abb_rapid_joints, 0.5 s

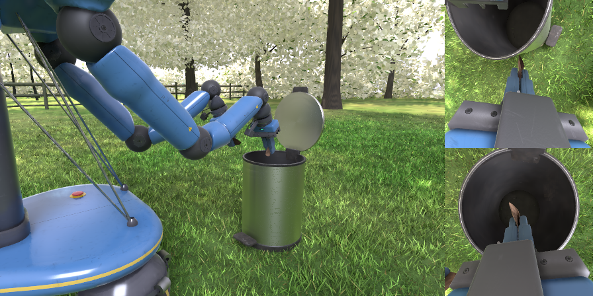R joints -10 40 78 0 -93 -8, 725 -105 379, 42 7 -90, 29 -95 6, 6. L joints -20 33 95 1 -106 -65, 630 13 400, 35 -15 -92, -94 -11 -33, 6. Torso joints 54. Camera -70 -820 610, 60 77 -21, 79 -62 0
T_ROB_R: MoveAbsJ [-9.8,39.8,78.5,-0.1,-92.7,-8.1], vmax, fine, tool0;
T_ROB_R: g_MoveTo 6.0;
T_ROB_L: MoveAbsJ [-19.7,33.5,95.4,1.5,-106.5,-64.6], vmax, fine, tool0;
T_ROB_L: g_MoveTo 6.2;
Set_torso [54.5];

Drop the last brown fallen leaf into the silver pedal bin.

T_ROB_R: MoveAbsJ [-9.7,40.1,78.5,-0.1,-93.2,-8.1], vmax, fine, tool0;
T_ROB_R: g_MoveTo 46.0;
T_ROB_L: MoveAbsJ [-19.6,33.4,95.4,1.5,-106.4,-64.7], vmax, fine, tool0;
T_ROB_L: g_MoveTo 7.2;
